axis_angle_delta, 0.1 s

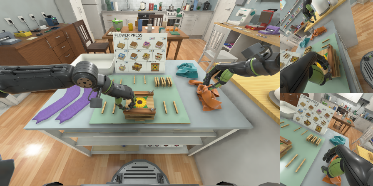R 417 -311 981, 0 26 -97, 100 1 0, 16, tips 15 31 124, 24 62 126, 6 62 125, -10 40 66, -22 39 59. L 361 61 895, 0 1 -100, -32 95 1, 18, tips 16 -30 124, 23 -63 125, 6 -62 126, -10 -40 65, -22 -40 58. Base. Head 0 46. Camera 101 -1 1257, 70 0 -72, 0 -100 0

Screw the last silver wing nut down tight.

right position: 0.0 0.0 0.0; thumb: 0.1 0.1 0.0; index: 0.0 0.1 -0.1; middle: 0.0 0.0 0.0; ring: 0.0 0.0 0.0; little: 0.0 0.0 0.0
left position: 0.0 -0.2 0.0; rotation: -0.01 0.00 -1.00 20.5; gripper: 1.5; thumb: -0.1 -0.1 0.1; index: 0.0 0.0 0.0; middle: 0.0 0.0 0.0; ring: 0.0 0.0 0.0; little: 0.0 0.0 0.1
base: 0.0 0.0 0.0
head: 0.1 0.0
